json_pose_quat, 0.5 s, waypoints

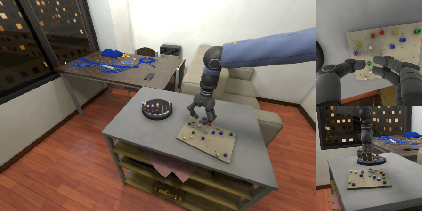R 707 -178 96, 2 -1 -100, -62 -78 -1, 15, tips 0 -20 159, 15 18 160, -15 18 160. Base. Camera 142 3 624, 79 8 -61, 9 -100 0
{"arm": {"position": [0.707, -0.178, 0.096], "rotation": [0.000, -0.944, 0.331, -0.010], "gripper": 0.015, "thumb": [0.000, -0.020, 0.159], "index": [0.015, 0.018, 0.160], "middle": [-0.015, 0.018, 0.160]}, "base": [0.000, 0.000, 0.000]}

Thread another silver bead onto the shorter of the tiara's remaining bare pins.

{"arm": {"position": [0.673, -0.225, 0.041], "rotation": [-0.002, -0.935, 0.355, -0.005]}}
